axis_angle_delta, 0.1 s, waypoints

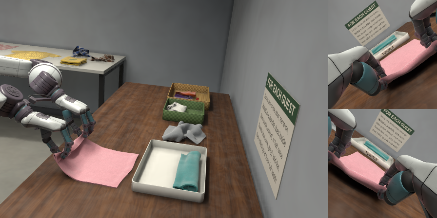R 780 -11 869, 31 -1 -95, 95 5 31, 1, tips 22 47 152, 29 69 155, 6 68 154. L 787 166 868, 30 -1 -95, -95 9 -30, 2, tips 22 -48 152, 30 -71 155, 6 -69 155. Base. Camera 1219 -923 1402, -10 94 -33, 99 13 9

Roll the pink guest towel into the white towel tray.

right position: -2.0 0.2 -1.0; rotation: -0.98 -0.03 0.20 0.4; gripper: 0.0; thumb: 0.1 1.0 -0.3; index: 0.0 -0.9 -0.3; middle: 0.0 -0.2 -0.1
left position: -2.0 0.2 -1.0; rotation: -0.34 -0.52 -0.78 0.6; gripper: 0.0; thumb: 0.0 -1.0 -0.3; index: 0.0 0.9 -0.3; middle: 0.0 0.5 -0.2
base: 0.0 0.0 0.0
